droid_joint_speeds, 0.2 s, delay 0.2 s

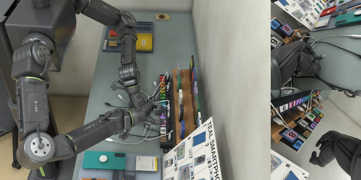R joints 29 69 -62 121 -52 -22 28, 527 -211 192, 98 -12 -14, 12 99 -1, 9, tips 14 25 90, 14 55 92, 6 37 62, -8 33 55, -18 33 50. L joints 52 23 -92 103 32 -48 53, 394 -86 24, -15 -16 -97, -73 69 0, 0, tips 14 -31 90, 15 -48 92, 6 -38 53, -8 -35 47, -18 -35 42. Torso joints 791. Base. Camera 492 -991 1109, -7 70 -71, 99 11 0

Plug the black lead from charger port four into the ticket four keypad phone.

[0.00, 0.00, 0.00, 0.00, 0.00, 0.00, 0.00, 0.89, 0.000, 0.000, 0.000, 0.000, 0.000, 0.000, 0.000, 0.000, 0.000, 0.000, 0.000, 0.000, 0.000, 0.000, 0.000, 0.11, 0.13, -0.26, 0.26, 0.34, 0.22, -0.52, 1.00, 0.000, 0.000, 0.000, 0.000, 0.000, 0.000, 0.000, 0.000, 0.000, 0.000, 0.000, 0.000, 0.000, 0.000, 0.000, 0.000, 0.000, 0.000, 0.00]
